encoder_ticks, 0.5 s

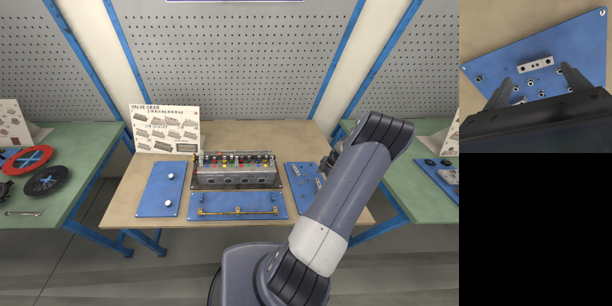R joints 37 58 72 0 50 -125, 481 -318 65, -1 1 -100, -100 5 1, 88. Torso joints 588. Base. Head 0 48. Camera 20 152 779, 67 0 -74, 0 -100 0
2471,2706,2872,2051,2622,630,88,588,0,0,2048,2049,2594

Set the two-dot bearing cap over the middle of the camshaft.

2476,2712,2867,2049,2618,627,89,588,0,0,2048,2048,2593
